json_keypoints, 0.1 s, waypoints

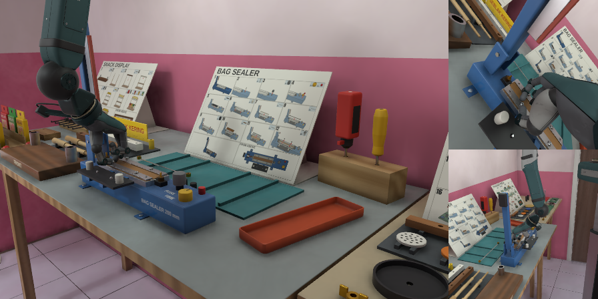R 376 -252 868, -1 -7 -100, 81 -58 3, 2, tips 15 34 106, 23 59 108, 7 44 70. Base. Camera -499 -459 1138, 96 -5 -26, -6 -100 -1
{"arm": {"points": [377.1, -243.4, 988.1, 367.0, -245.4, 868.1, 385.2, -258.4, 868.8], "thumb": [14.6, 34.0, 105.9], "index": [22.8, 58.7, 108.2], "middle": [6.6, 44.2, 69.9]}, "base": [0.0, 0.0, 0.000]}

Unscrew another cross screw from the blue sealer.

{"arm": {"points": [377.3, -243.1, 988.5, 368.0, -246.1, 868.5, 384.2, -257.8, 869.2], "thumb": [19.1, 38.7, 103.4], "index": [19.8, 52.1, 105.6], "middle": [6.6, 44.3, 69.3]}, "base": [0.2, 0.0, 0.001]}
